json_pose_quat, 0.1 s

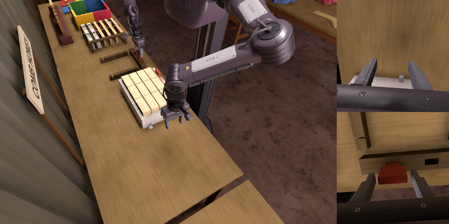R 160 -380 97, 0 0 -100, -11 -99 0, 64. L 367 311 197, 0 0 -100, 99 -11 0, 57. Base. Camera 683 703 908, -37 -51 -78, -82 58 1
{"right": {"position": [0.160, -0.380, 0.097], "rotation": [0.001, -0.998, 0.055, 0.001], "gripper": 0.064}, "left": {"position": [0.367, 0.311, 0.197], "rotation": [0.001, -0.744, -0.668, -0.002], "gripper": 0.057}, "base": [0.000, 0.000, 0.000]}

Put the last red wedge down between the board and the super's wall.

{"right": {"position": [0.160, -0.380, 0.096], "rotation": [0.004, -0.998, 0.055, 0.000], "gripper": 0.024}}
